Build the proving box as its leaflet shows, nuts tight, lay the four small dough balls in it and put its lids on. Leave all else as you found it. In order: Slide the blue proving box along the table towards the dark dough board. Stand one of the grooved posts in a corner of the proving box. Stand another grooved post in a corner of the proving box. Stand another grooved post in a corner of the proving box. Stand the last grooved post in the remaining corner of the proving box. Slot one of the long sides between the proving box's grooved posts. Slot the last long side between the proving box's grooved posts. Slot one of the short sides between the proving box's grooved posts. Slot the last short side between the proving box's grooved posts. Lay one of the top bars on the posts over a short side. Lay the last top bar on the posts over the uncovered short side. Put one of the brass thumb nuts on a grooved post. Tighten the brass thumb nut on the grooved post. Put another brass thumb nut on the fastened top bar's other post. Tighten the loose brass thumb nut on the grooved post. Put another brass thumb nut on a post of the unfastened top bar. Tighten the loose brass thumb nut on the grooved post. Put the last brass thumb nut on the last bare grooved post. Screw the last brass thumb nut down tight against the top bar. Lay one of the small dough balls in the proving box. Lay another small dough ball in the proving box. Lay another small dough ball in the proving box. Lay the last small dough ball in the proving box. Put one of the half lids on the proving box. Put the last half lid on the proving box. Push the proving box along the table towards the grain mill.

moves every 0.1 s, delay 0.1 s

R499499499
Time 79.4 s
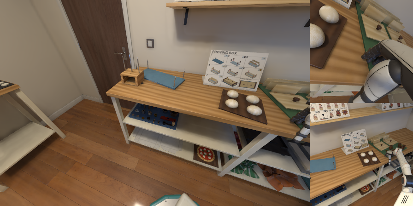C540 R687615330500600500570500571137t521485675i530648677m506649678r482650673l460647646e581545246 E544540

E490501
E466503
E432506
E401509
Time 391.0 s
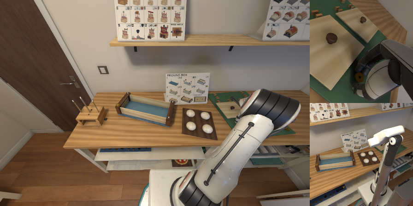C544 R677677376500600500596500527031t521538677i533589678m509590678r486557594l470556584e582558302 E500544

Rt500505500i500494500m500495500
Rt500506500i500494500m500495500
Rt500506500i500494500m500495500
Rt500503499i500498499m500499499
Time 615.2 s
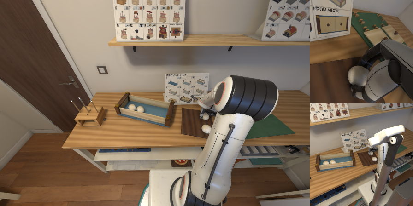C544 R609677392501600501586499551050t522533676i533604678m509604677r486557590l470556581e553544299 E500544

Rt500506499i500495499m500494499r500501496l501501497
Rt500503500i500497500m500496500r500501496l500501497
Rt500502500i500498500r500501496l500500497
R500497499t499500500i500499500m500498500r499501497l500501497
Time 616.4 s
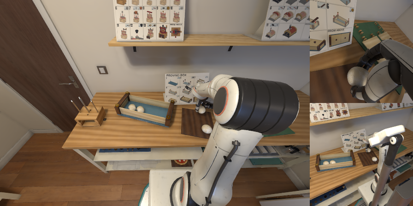C544 R591655394502600502586498551052t521529677i534602678m509602678r486557589l470556581e544538286 E500544

R434490506499498501500t500502500l501500501
R435490505r500500501
R434490505
R435490505499499502500l500500501
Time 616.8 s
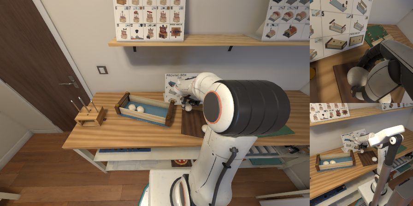C544 R564651397502600501585497552052t521529677i534602678m509602678r486557591l470556582e538537284 E500544

R435490505499498502500
R436491505
R435490506500498501500
R434490506r500500501
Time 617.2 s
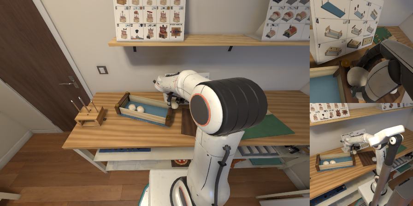C544 R536647400502600501585498553052t521529677i534602678m509602678r486557592l470556583e532537286 E500544

R436490505499498501500
R436490505
R435491506499498502500
R437494505
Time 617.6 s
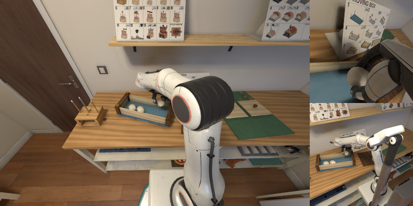C544 R508643403502600501583497555052t521529677i534602678m509602678r486557592l470556583e523540291 E500544

R448507504
R464520502500499501500
R482525501
R494522500
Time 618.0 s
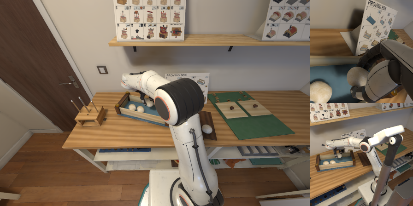C544 R488648405502600500583498556052t521529677i534602678m509602678r486557592l470556583e514546298 E500544

R501512499
hold
hold
hold
